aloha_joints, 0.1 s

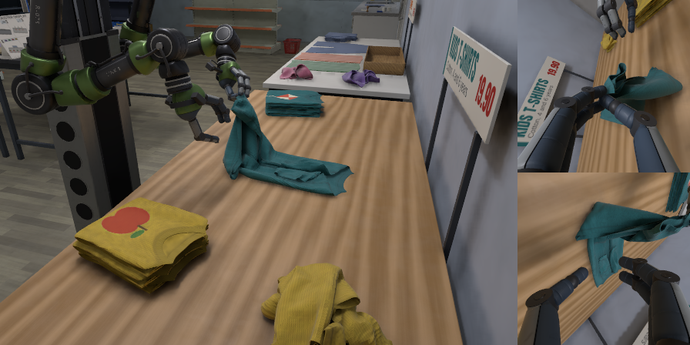R joints -10 -25 141 -7 -101 -62, 363 -122 163, 42 54 -73, 10 77 63, 43, tips 0 -31 145, 12 30 147, -12 29 146. L joints 7 -31 136 38 -97 -36, 361 77 199, 62 -73 -29, -48 -5 -88, 0, tips 0 2 144, 12 -4 147, -12 -3 146. Torso joints 672. Base. Camera 716 -988 504, -24 86 -45, 96 28 0
[0.127, -0.544, 2.379, 0.661, -1.692, -0.624, 0.00, 0.000, 0.002, 0.144, 0.012, -0.004, 0.147, -0.012, -0.003, 0.146, -0.167, -0.442, 2.453, -0.128, -1.770, -1.087, 0.34, 0.000, -0.031, 0.145, 0.012, 0.030, 0.147, -0.012, 0.029, 0.146, 0.672, 0.000, 0.000, 0.000]

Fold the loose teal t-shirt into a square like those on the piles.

[0.127, -0.544, 2.379, 0.661, -1.691, -0.624, 0.00, 0.000, -0.026, 0.124, 0.012, 0.024, 0.130, -0.012, 0.022, 0.131, -0.250, -0.424, 2.434, -0.267, -1.750, -1.215, 0.34, 0.000, -0.030, 0.145, 0.012, 0.029, 0.146, -0.012, 0.029, 0.146, 0.672, 0.000, 0.000, 0.000]
